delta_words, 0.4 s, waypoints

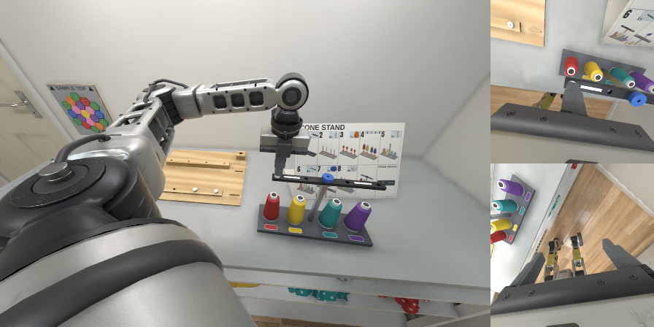R 353 161 16, 0 100 0, 65 0 -76, 110. L 94 296 348, 1 100 1, 99 -1 -15, 0. Base. Head 49 38. Camera 525, 0 61 79, 100 0 0

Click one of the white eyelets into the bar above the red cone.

R right 1 down 1 away 2 tipaway 0 L down 9 tipnear 1 tipleft 1 open 1 B500500500
